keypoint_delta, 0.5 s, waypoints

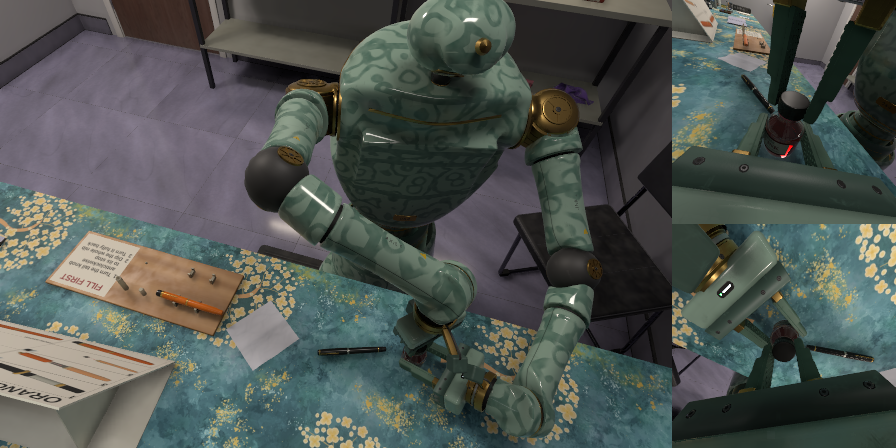R 174 723 282, 1 100 -1, -88 0 -48, 29. L 171 771 282, -76 31 57, 60 0 80, 45. Base. Camera 1563, 2 79 61, 100 -3 0

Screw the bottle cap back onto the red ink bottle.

R500504500495501497504501502 L500499500494502493505502507 B500500500
